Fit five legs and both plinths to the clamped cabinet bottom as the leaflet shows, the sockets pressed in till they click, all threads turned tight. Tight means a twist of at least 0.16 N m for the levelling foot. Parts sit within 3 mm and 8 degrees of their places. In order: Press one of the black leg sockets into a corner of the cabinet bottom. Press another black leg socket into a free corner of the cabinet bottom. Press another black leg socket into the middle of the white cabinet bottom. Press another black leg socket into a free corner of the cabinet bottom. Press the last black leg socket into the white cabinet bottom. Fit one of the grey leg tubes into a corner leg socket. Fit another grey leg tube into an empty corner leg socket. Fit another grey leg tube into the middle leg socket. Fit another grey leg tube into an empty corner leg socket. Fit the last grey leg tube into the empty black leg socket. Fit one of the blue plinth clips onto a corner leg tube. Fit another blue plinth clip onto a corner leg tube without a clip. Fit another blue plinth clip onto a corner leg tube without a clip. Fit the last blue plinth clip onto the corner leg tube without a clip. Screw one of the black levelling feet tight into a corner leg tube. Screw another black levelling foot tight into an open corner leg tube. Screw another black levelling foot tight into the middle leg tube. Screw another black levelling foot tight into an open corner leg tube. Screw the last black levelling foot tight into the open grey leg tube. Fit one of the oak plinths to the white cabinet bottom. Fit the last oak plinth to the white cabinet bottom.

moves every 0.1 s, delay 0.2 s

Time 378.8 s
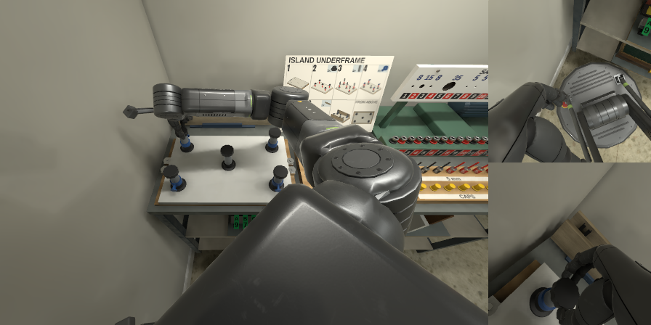C555 R444618370499600500474500597037t510519624i525571625m506572626r490543556l478542551e530578353 L457656224569571484556434450096t515512623i521394624m504394625r487393622l472396602e481618155 E454554

R499501500500506500500
R498501499500508500500
R498501499500508500500
R497501499500506500500t512520496i497490498m499491497
hold
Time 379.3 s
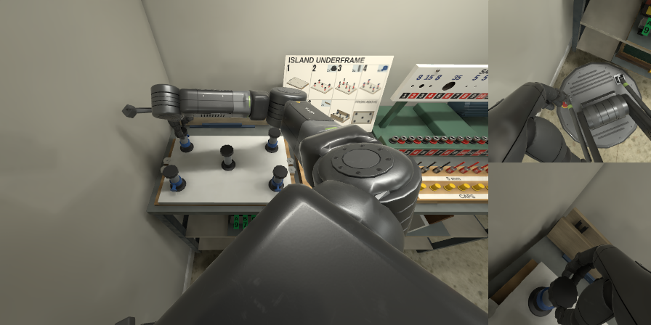C555 R444618370499600501481499598037t512519624i525571625m506570625r490543556l478542551e528578352 L457656224568571484556434450096t515512623i521394624m504394625r487393622l472396602e480618155 E454554

hold
Rt509514498i499493499m500494499
Rt503504500i500498500m500499500
Rt500499500i501500500m500501500
R498499500t500498500i500501500m500502500
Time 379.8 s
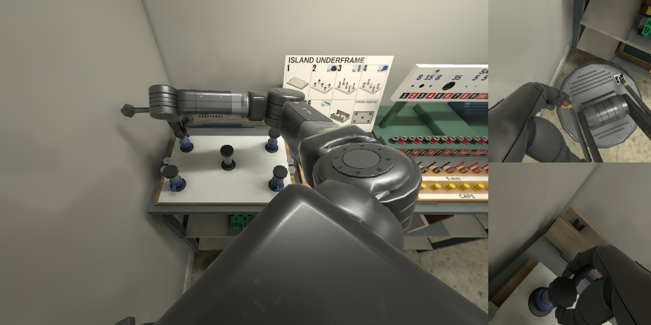C555 R444618370499600501484499599037t512519624i524572626m505569625r490543556l478542551e527578352 L457656224568571484556434450096t515512623i521394624m504394625r487393622l472396602e480618155 E454554

R498491500t501498500i500502500m500502500
R499483500t501498500i499502500m500502500
R501481504t501495500i499506500m501508500r500499502l500499501
R505486510500501500500t502495500i499507500m501509500r500499504l500498504
R512490523500502499500t502497500l501497504
